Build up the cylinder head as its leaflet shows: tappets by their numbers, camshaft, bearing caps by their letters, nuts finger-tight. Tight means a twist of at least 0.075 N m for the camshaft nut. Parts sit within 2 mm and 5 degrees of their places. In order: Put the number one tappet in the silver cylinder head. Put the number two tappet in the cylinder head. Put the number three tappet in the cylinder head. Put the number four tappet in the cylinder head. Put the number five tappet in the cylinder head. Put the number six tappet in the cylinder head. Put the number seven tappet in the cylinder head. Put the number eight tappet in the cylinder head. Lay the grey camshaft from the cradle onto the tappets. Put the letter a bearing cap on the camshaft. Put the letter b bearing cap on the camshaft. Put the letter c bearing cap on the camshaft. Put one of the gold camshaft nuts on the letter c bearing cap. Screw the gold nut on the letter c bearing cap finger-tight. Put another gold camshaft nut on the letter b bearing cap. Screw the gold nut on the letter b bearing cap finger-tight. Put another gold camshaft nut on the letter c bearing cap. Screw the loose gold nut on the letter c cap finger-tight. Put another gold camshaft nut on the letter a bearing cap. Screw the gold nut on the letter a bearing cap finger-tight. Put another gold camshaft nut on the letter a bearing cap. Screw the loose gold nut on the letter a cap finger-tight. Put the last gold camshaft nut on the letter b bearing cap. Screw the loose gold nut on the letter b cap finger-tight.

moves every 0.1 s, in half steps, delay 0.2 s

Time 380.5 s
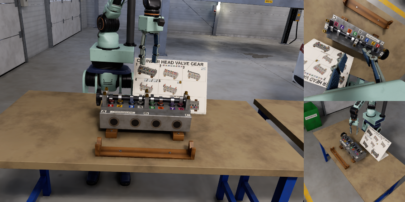C523 R500559518501600500428500431060e467464596

done
